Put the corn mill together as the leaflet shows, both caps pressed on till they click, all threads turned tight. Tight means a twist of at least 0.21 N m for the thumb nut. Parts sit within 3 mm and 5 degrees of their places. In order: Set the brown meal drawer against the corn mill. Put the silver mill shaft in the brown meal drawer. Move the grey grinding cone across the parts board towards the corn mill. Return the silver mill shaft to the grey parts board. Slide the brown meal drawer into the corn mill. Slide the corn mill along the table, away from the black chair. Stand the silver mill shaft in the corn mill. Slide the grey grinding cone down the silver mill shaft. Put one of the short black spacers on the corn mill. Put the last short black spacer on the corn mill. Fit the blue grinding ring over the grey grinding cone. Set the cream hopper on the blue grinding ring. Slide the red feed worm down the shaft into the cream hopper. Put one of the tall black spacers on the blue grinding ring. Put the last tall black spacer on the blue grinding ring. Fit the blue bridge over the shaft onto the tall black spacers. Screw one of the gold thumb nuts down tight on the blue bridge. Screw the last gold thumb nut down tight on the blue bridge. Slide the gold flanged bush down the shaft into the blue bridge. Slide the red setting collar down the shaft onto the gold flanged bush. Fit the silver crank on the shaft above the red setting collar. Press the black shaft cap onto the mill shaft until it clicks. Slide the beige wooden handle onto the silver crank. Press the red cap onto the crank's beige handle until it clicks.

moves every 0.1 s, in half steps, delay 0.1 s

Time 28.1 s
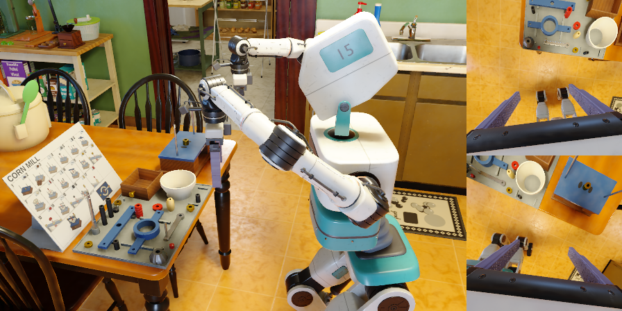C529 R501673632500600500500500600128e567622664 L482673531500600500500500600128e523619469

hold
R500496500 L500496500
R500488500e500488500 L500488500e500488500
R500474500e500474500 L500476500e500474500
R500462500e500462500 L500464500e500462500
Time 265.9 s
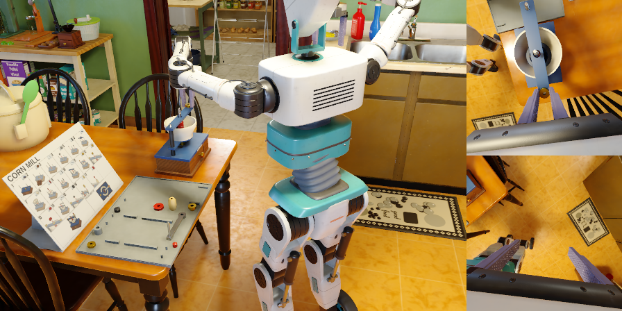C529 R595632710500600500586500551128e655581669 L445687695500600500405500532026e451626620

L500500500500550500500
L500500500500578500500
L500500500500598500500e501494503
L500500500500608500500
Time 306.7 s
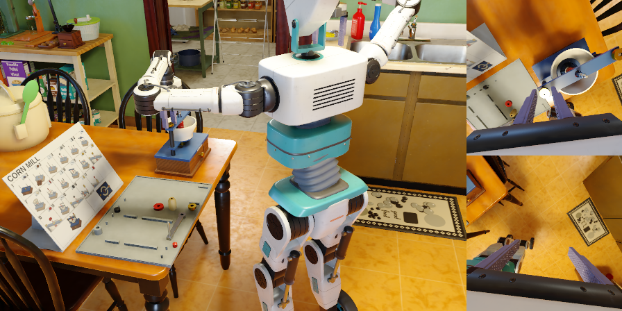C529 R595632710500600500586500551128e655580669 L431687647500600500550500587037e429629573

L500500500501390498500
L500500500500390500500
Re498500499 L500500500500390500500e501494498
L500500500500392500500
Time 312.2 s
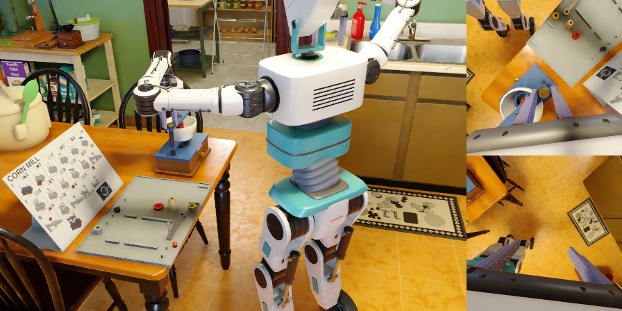C529 R595632710500600500586500551128e655581669 L431688647500600500428500430037e429629572

L500500500500390500500
Re500502500 L499500502500390500500e500496500
L500500500500390500500
L502500501500390500500
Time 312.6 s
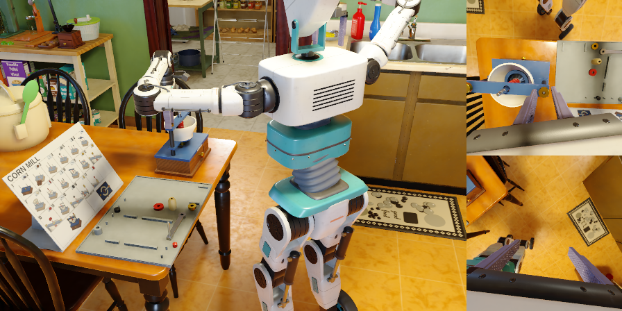C529 R595632710500600500586500551128e655581669 L431687647500600500503500400037e429629572

L500500500500390500500
L500500500500390500500e499498502
L500500500500390500500
L500500500501390498500
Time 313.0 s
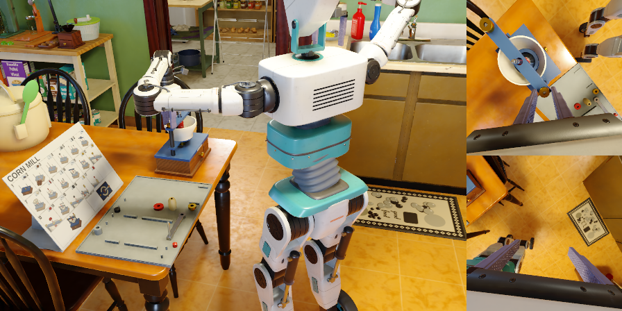C529 R595632710500600500586500551128e655581669 L431687647500600500569500427037e429629572

Re498500499 L500500500501392498500e500496500
L500500500498390499500
L500500500498390499500
L500500500500390500500
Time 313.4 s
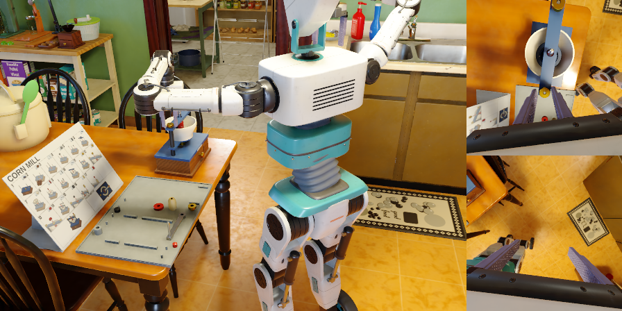C529 R595632710500600500586500551128e655581669 L431687647500600500599500512037e429629572

L500500500500390500500
Re500502500 L500500500500390500500e501494498
L500500500500390500500
L500498500500390500500
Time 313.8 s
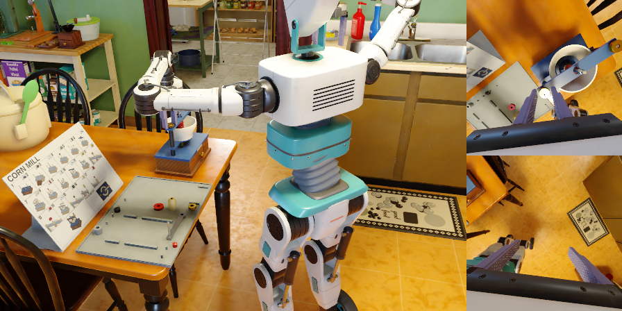C529 R595632710500600500586500551128e655581669 L431687647500600500559500581037e429629573

L500500500501390498500
L500502500501390498500
L500500500500390500500e503498499
L500500500500392500500
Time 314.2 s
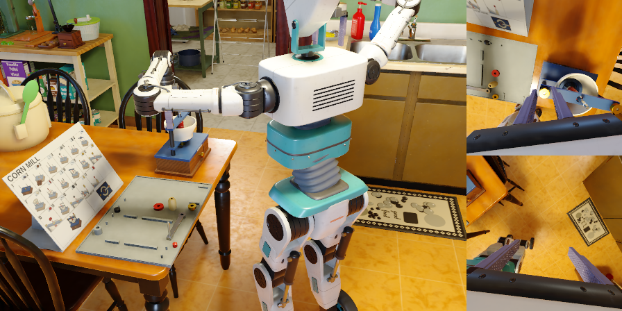C529 R595632710500600500586500551128e655581669 L431688647500600500480500598037e429629572

L500500500500392500500
Re501500498 L500500500500396500463e500496500
L500500500500420500500
L500500500500450500500
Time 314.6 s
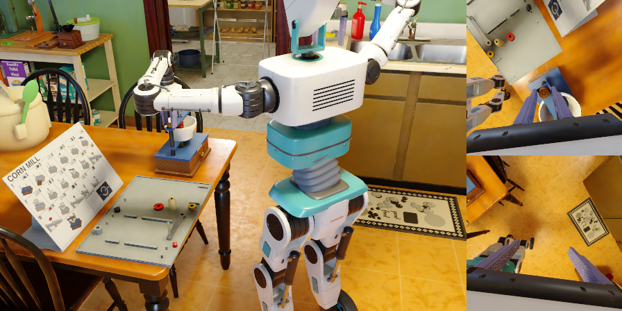C529 R595632710500600500586500551128e655581669 L431687647500600500417500556037e429629573

L500500500500476500500
hold
hold
hold
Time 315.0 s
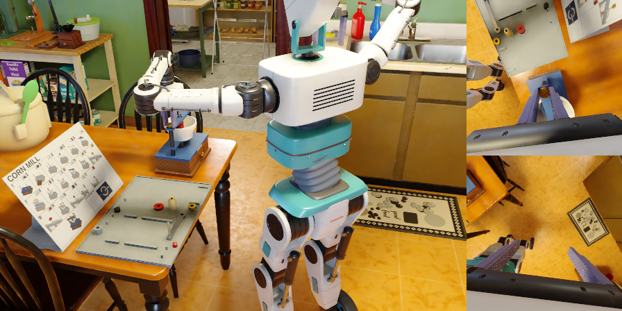C529 R595632710500600500586500551128e655581669 L431687647500600500409500542027e429629573

hold
L498500499500524500500
L498500499500550500500
L498500499500576500500
L500500500500596500500e502496501
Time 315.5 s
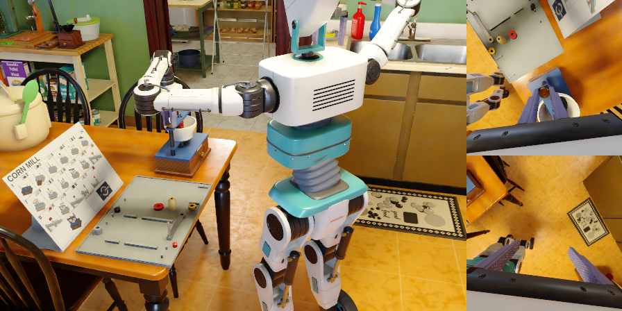C529 R595632710500600500586500551128e655581669 L431687647500600500422500563027e429629573

L500500500500604500500
L500500500500606500500
L500500500500608500500
L500500500500608500500
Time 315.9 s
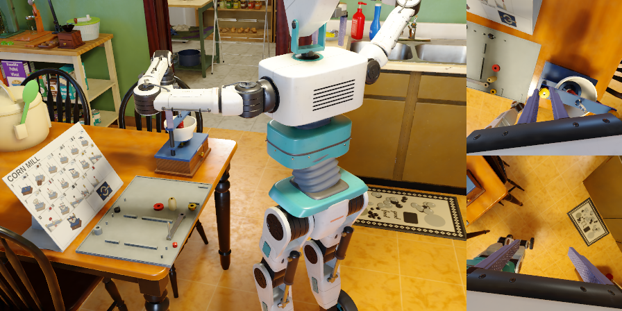C529 R595632710500600500586500551128e655581669 L431687647500600500490500599027e429629573

L500500500500608500500e499496497
L500500500500608500500
L498500499500606500500
L498500499500606500500
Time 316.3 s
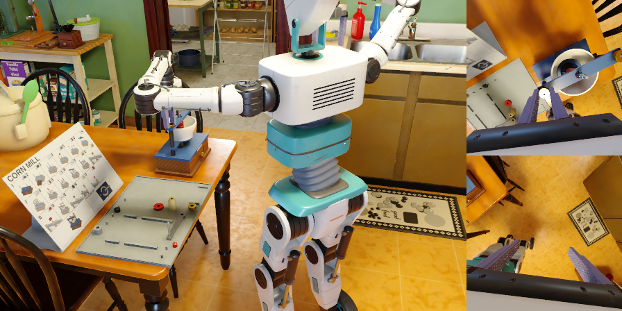C529 R595632710500600500586500551128e655580669 L431688647500600500565500576027e429629573

L499500497500608500500
Re498500499 L499500497501608498500e500494496
L499500497501606498500
L499500497500606500500
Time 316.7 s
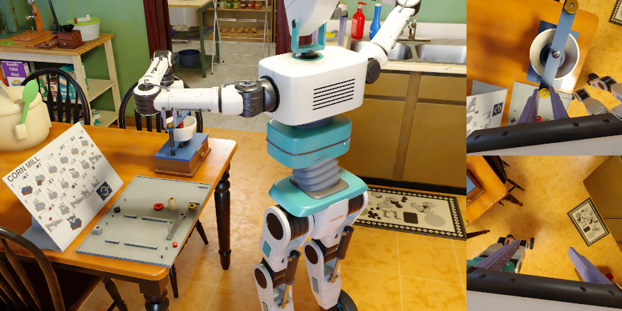C529 R595632711500600500586500551128e655580669 L432688647500600500600500506027e429629573

L499498497500608500500
L498498499500608500500
L498498499500608500500
L496498498500606500500e498496499
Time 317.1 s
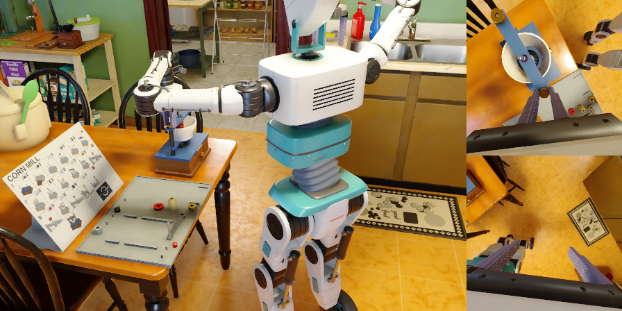C529 R595632710500600500586500551128e655580669 L432688647500600500573500432027e429629573

L496498498500606500500
L496498498500608500500
L496498498502608501500
L500498500502602501500e498496499
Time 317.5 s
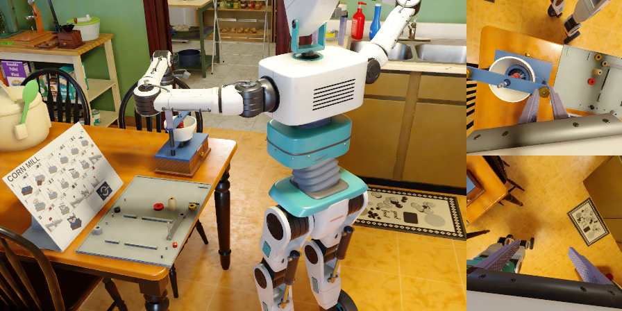C529 R595632710500600500586500551128e655580669 L431688647501600500501500400027e429629573

L500498500501578503500
L501498498500552500500
L501498498500526500500
L501498498500510500500
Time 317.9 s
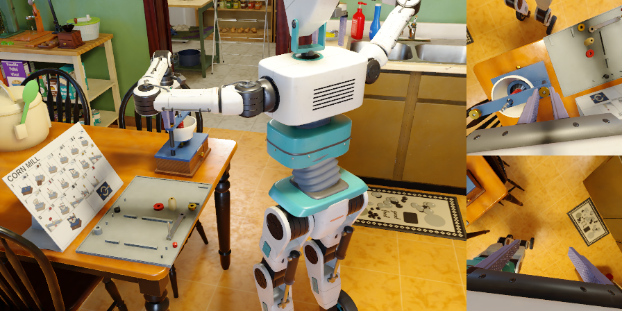C529 R595632710500600500586500551128e655580669 L431688647500600500454500411027e429629572

hold
hold
L501498498500502500514
hold
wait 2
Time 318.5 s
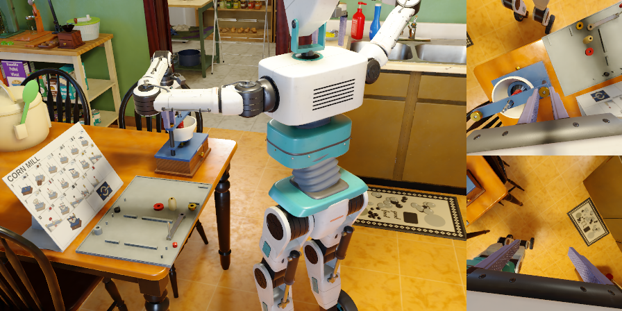C529 R595632711500600500586500551128e655580669 L431688647500600501453500412027e429629572

hold
hold
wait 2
L502478496
L505458489500498500507
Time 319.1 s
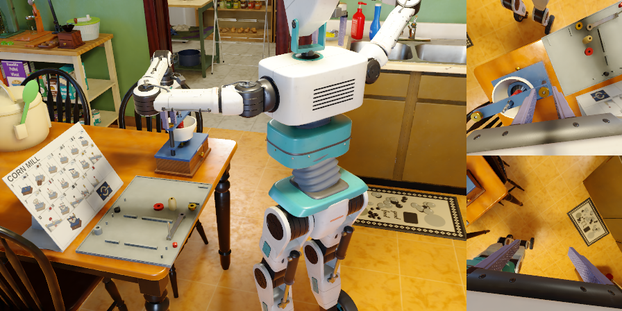C529 R595632710500600500586500551128e655580669 L431687647500600501452500412041e429629572

L511464470500486500500
L518482449498474499500
L523502427498466499500
L527516418500464500500
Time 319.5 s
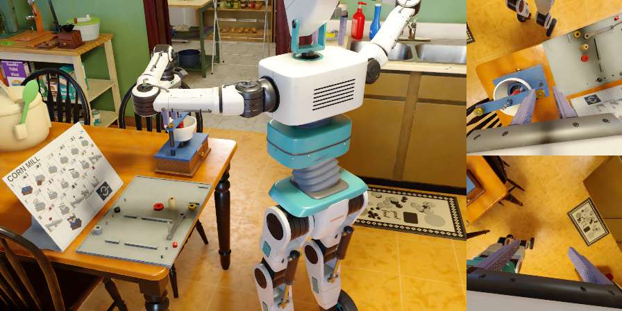C529 R595632710500600500586500551128e655580669 L434681641500600500461500408048e429627567

L526532424500464500500
L524544434499464497500
L522558433499464497500
L525568428498464499500
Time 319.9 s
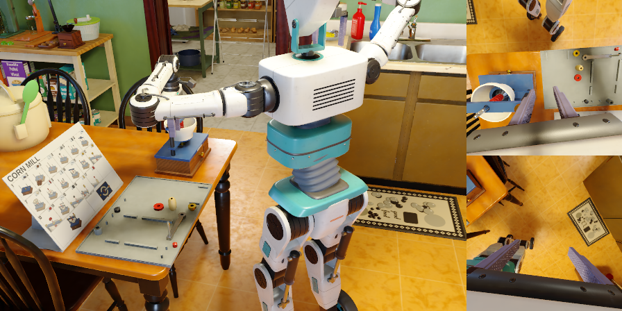C529 R595632710500600500586500551128e655580669 L439687624500600501487501401048e431629550

L526572424498464499500
L526572424500464500500
L526572424500464500500
L526570424499464497500e534494436
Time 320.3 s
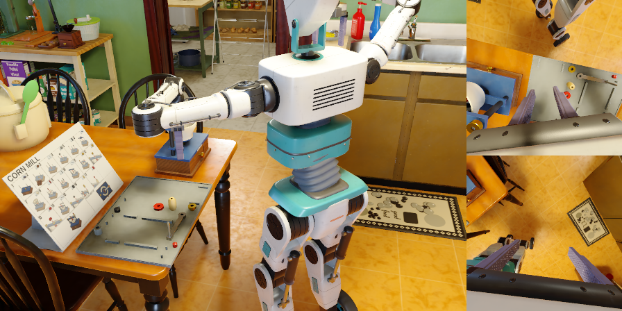C529 R595632710500600500586500551128e655580669 L445702608499600500515500401048e436630534

Re498502499 L526570426499464497500e535494439
L526570426500464500500
L524568430500466500500
L523564432500468500500
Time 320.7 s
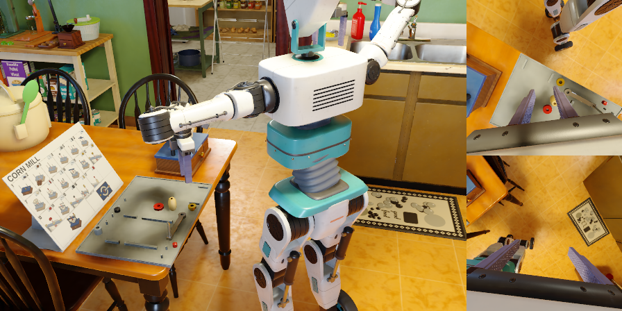C529 R595632710500600500586500551128e655580669 L451718592500600500542500409048e444628521

L518548449500476500500
L513532464500484500500
L506516481
hold
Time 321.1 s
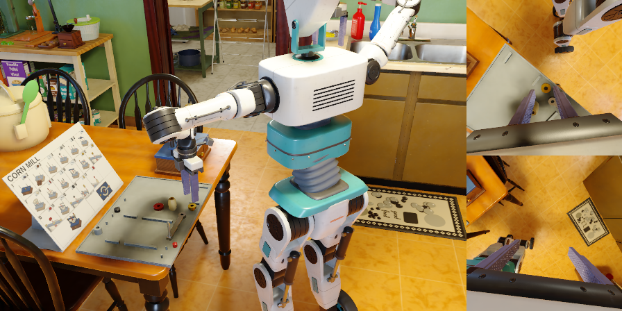C529 R595632710500600500586500551128e655581669 L455728581500600500557500418048e449625515

L500500500
hold
L500502500
L500514500
L497528501500498500500
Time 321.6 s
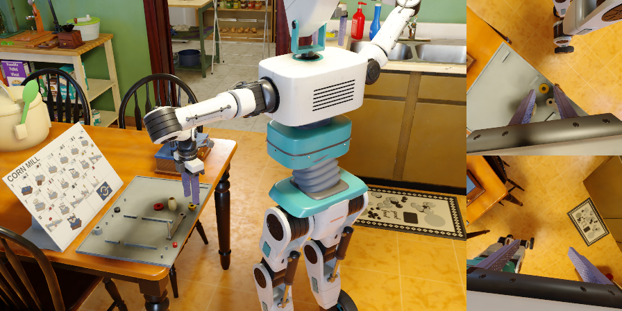C529 R595632710500600500586500551128e655581669 L455730580500600500559500419048e449624515

L497534501
L500532500
L500526500
L500516500
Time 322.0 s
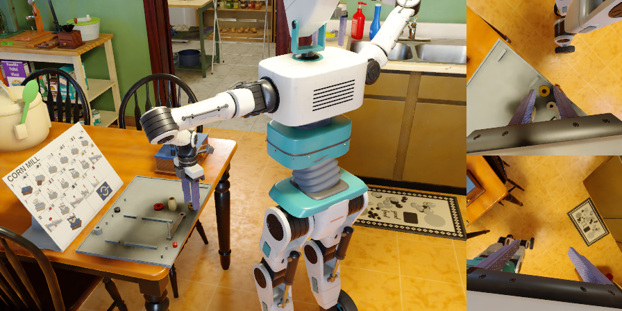C529 R595632710500600500586500551128e655581669 L455736580500600500559500419048e446626519

L500508500
hold
L500500500
L500500500500500500460
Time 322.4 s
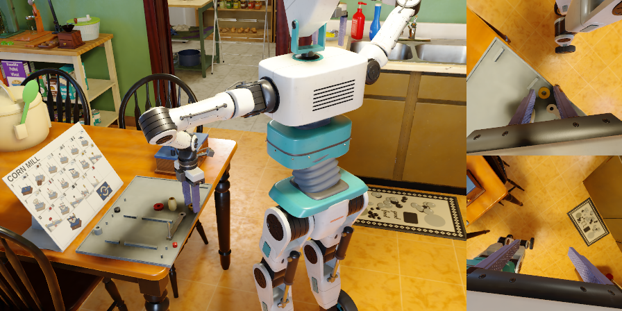C529 R595632710500600500586500551128e655581669 L455739580500600500559500419048e445627520

L500500500500500500460
L500500500500500500460
hold
L500500500500500500471
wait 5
L500476500
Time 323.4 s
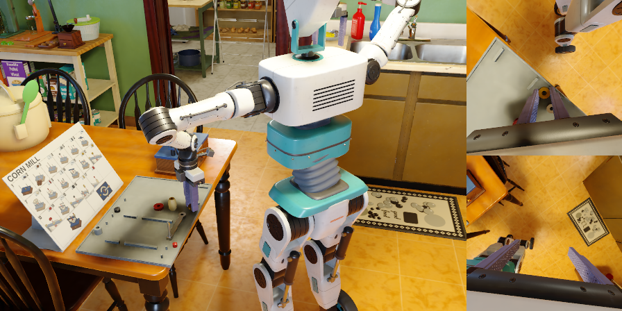C529 R595632710500600500586500551128e655581669 L455739580500600500559500419029e445627520

L499452506e519494476
L496438524500496500500
L493432547498490499500
L489430565498486499500
